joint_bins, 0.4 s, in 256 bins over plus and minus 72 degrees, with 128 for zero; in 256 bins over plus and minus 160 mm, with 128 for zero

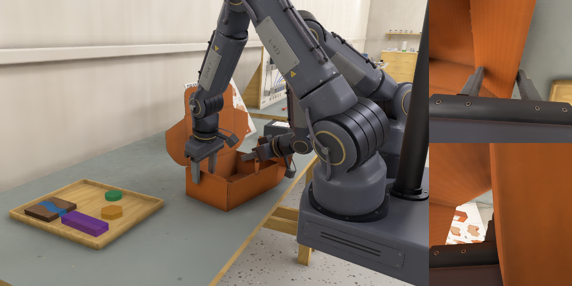R joints -55 75 -35 134 28 -61 25, 460 -108 68, 89 -6 -46, 7 100 0, 2. L joints -17 41 -13 110 -4 22 6, 469 108 74, 16 -20 -97, 10 98 -18, 55. Torso joints 515. Base. Camera -119 885 462, 56 -78 -29, -81 -59 2

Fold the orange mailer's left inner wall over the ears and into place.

128 127 128 128 128 128 128 0 103 138 106 133 114 114 151 97 127 128 128 128
